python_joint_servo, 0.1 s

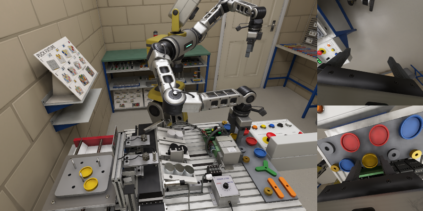R joints 60 46 -68 94 -110 91 7, 465 -241 916, 0 0 -100, 60 -80 0, 54. L joints -33 133 43 109 -56 81 -136, 396 244 1162, 0 0 -100, 0 100 0, 110. Torso joints 478. Base. Camera 520 -954 1485, -47 71 -53, 85 53 -4
right.servo_j([1.052, 0.808, -1.194, 1.633, -1.919, 1.583, 0.116])
right.gripper.move(0.054)
left.servo_j([-0.567, 2.328, 0.758, 1.897, -0.970, 1.414, -2.381])
left.gripper.move(0.110)
torso.move(0.478)
base.move(0.000, 0.000, 0.000)

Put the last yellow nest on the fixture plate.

right.servo_j([1.047, 0.807, -1.197, 1.631, -1.924, 1.575, 0.115])
